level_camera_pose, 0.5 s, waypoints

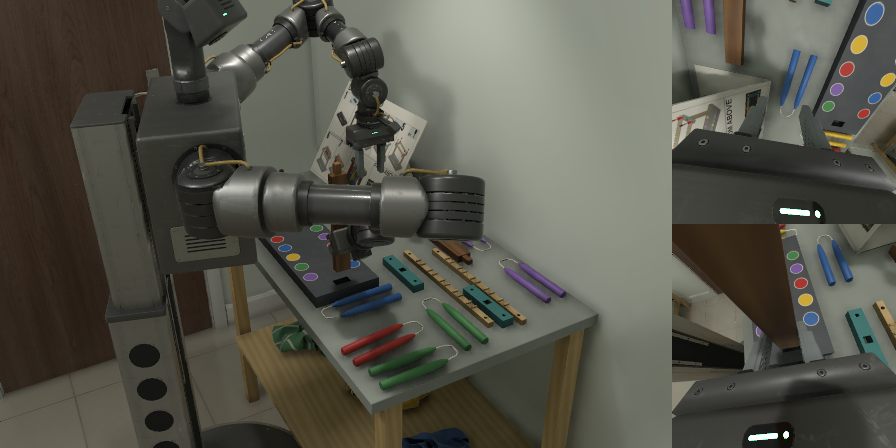R -21 781 1313, -33 64 70, 91 0 42, 35. L 55 723 1588, 0 100 0, -90 0 -45, 46. Base. Camera 904, -2 48 88, 100 4 0
R495695578467564570591500542035 L514681647500600500410500455046 B500500500

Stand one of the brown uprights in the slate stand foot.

R495699578465563570590500544000
